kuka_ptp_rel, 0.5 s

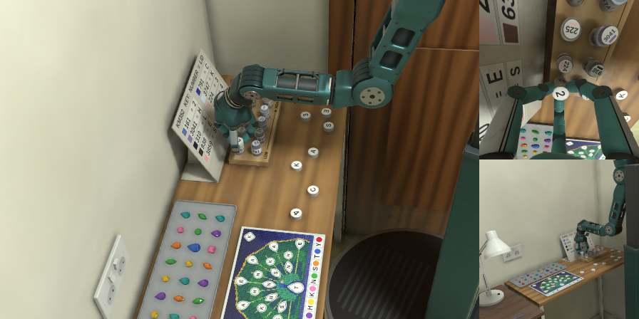R joints -21 10 85 -18 -59 -152, 484 127 62, 1 0 -100, -100 4 -1, 20, tips 0 -17 151, 18 11 151, -15 9 150. Torso joints 778. Base. Camera -205 1067 1258, 40 -55 -74, -86 -51 -9

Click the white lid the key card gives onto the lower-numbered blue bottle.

PTP_REL {A1 0.01, A2 -0.36, A3 2.91, A4 0.45, A5 -2.32, A6 -0.88}
GRIP(17.1)
